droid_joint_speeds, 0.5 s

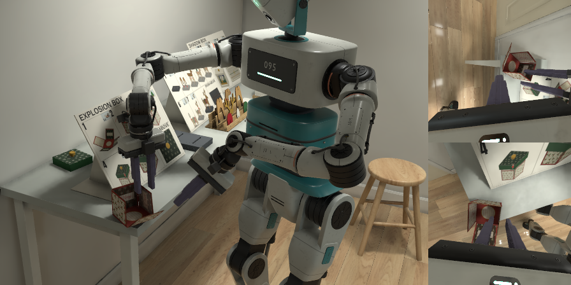R joints 81 27 -89 83 -96 87 147, 504 -126 88, -4 0 -100, -100 1 4, 34. L joints 67 36 -92 117 40 -52 -48, 455 -16 76, 41 -50 -76, 48 -59 65, 0. Torso joints 390. Base. Camera 1179 1036 802, -58 -72 -39, -79 62 3

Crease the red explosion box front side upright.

[-0.02, 0.00, -0.02, 0.01, -0.03, -0.03, 0.01, 1.00, 0.00, 0.00, 0.00, 0.00, 0.00, 0.00, 0.00, 1.00, 0.000, 0.000, 0.000, 0.000]
